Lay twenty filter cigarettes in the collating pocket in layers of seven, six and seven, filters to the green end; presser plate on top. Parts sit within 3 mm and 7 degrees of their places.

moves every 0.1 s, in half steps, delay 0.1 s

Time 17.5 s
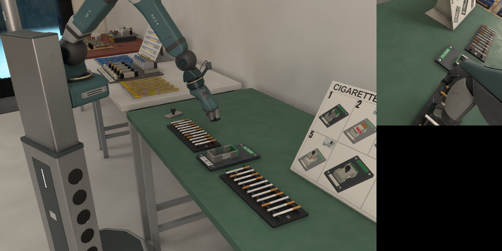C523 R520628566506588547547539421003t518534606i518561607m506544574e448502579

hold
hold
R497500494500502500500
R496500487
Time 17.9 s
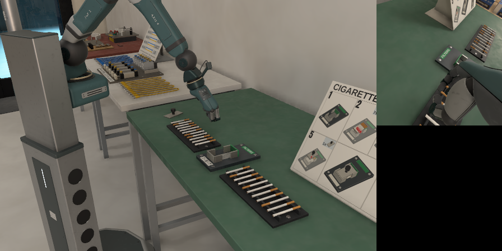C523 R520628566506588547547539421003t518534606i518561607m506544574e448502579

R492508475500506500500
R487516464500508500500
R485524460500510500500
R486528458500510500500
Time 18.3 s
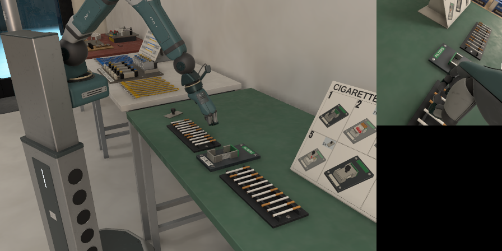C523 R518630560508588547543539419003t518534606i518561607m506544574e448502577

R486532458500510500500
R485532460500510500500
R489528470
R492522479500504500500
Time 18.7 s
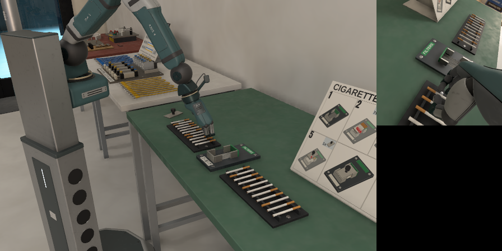C523 R515638551512588546537539416003t518534606i518561607m506544574e451507570

R496518489
R497514496
R500508498
hold
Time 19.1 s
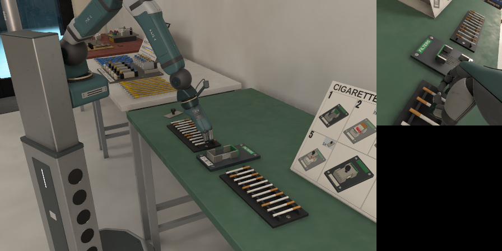C523 R514641550512588546536539415003t518534606i518561607m506544574e452509569

hold
R498502500
hold
hold
R500510500
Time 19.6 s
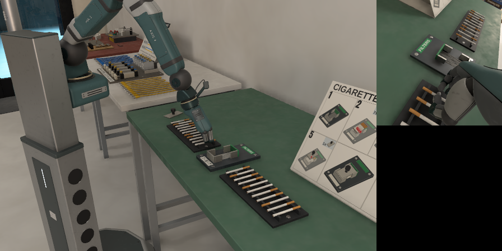C523 R514641550512588546536539415003t518534606i518561607m506544574e452509569

R502522500
R502524500
R500518500
R500512500
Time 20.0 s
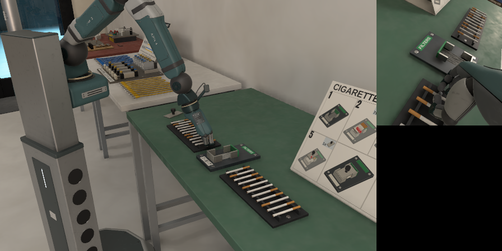C523 R515645550512588546536539415003t518534606i518561607m506544574e454512568

R500506500
hold
hold
Rt500505500i500496500
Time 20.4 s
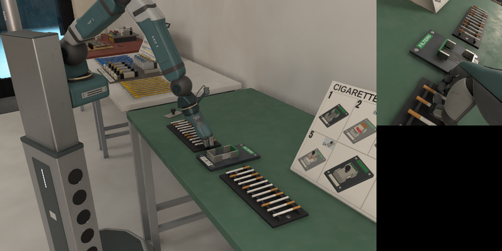C523 R515646550512588546536539415003t518534606i518561607m506544574e455513568

hold
Ri500496500
Ri501495500
hold
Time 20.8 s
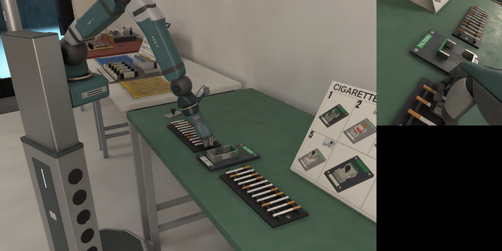C523 R515646550512588546536539415000t518538606i519557608m506543574e455513568

Rt500501500i501495500
Rt500498499i500499499
Rt500499499m500500498
Rt500502499i500497499m500500497
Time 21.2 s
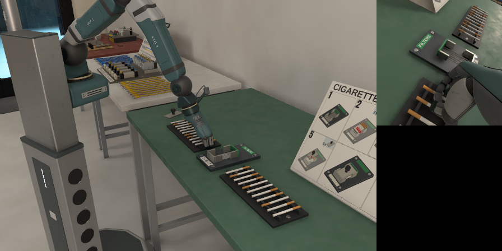C523 R515646550512588546536539415000t518537606i519554608m506543574e455513568

R500494500i500497499m500500497
R500488500m500500497
R500482500m500500497
R500478500
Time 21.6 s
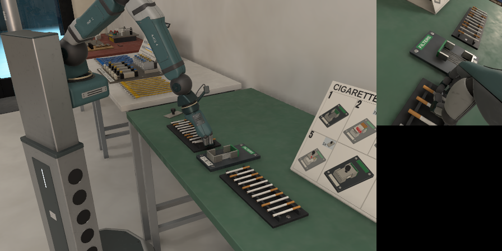C523 R515645550512588546536539415000t518537606i519553608m506544570e454512568

R500478500
R500480500
R500486500
R500492500
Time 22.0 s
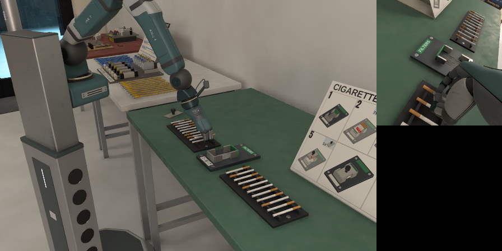C523 R515640550512588546536539415000t518537606i519553608m506544569e452509569

hold
hold
hold
R505492491
R511486480
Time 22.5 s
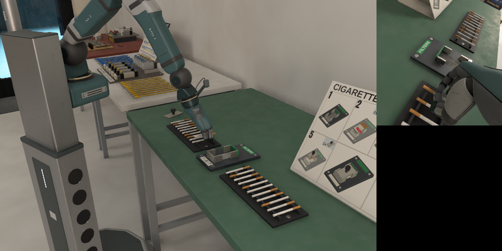C523 R515639550512588546536539415000t518537606i519553608m506544569e451508569

R519486460498500502500
R531488444499500504500
R535492435499500504500
R535496433499498504500
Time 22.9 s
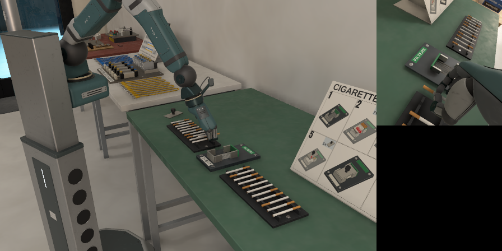C523 R519637542511589545535539415000t518537606i519553608m506544569e452510566

R533498435499498504500
R532500438498498502500
R522506453498498502500
R513510471
